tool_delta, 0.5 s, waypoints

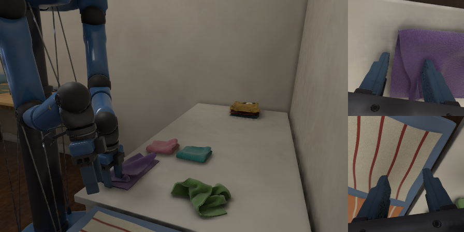R -194 345 557, 18 98 -7, -12 9 99, 50. L -206 469 785, 4 99 12, 42 -12 90, 49. Base. Camera 1287, 1 28 96, 100 -2 0

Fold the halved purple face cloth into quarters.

R500500500 L500500505500500500500 B501501500
